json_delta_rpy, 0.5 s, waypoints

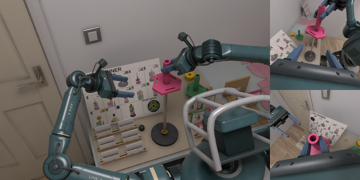R 445 30 480, 54 55 -64, 71 -70 0, 27. L 440 193 431, 1 -88 -48, -100 0 -1, 80. Base. Camera -299 335 1202, 67 -15 -73, -29 -96 -6

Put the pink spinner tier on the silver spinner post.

{"right": {"position": {"x": 1.1, "y": -1.2, "z": -198.4}, "rotation": {"roll": 0.1, "pitch": 0.0, "yaw": 0.0}, "grip": 0.00}, "left": {"position": {"x": -0.2, "y": -0.3, "z": 0.3}}}
